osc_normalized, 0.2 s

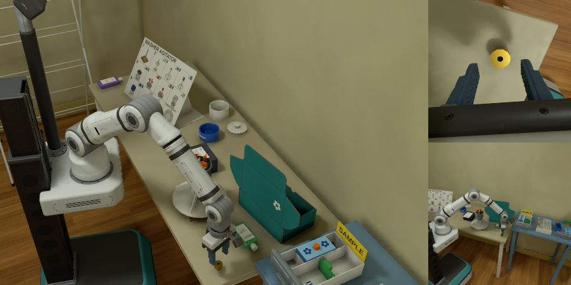R 455 -471 68, 1 0 -100, -83 -56 0, 51. Base. Camera 198 -1514 1409, 17 76 -62, 98 -21 1

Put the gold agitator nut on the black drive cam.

[-0.001, -0.003, -0.157, 0.002, 0.002, -0.078, 0.07, 0.000, 0.000, 0.000]
